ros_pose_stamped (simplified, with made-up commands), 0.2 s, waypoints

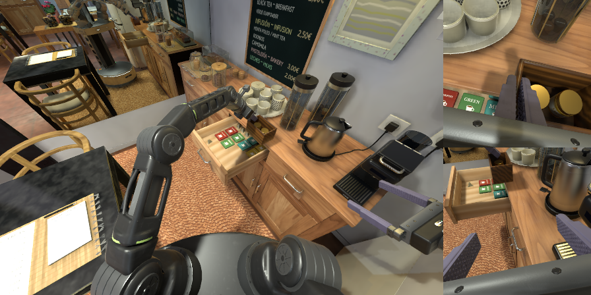R 209 -443 1069, 83 24 -50, 37 -91 18, 110. L 687 -215 973, 34 -59 -73, -87 -49 0, 6. Camera 49 -7 1511, 64 -4 -77, -6 -100 0
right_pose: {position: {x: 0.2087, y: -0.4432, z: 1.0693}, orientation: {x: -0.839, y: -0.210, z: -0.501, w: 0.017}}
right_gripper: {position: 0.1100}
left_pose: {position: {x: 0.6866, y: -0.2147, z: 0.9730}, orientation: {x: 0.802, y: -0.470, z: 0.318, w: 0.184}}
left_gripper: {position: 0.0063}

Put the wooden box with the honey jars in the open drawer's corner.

right_pose: {position: {x: 0.2083, y: -0.4433, z: 1.0693}, orientation: {x: -0.839, y: -0.210, z: -0.501, w: 0.016}}
left_pose: {position: {x: 0.6715, y: -0.1672, z: 0.9714}, orientation: {x: 0.803, y: -0.470, z: 0.313, w: 0.189}}
left_gripper: {position: 0.0001}
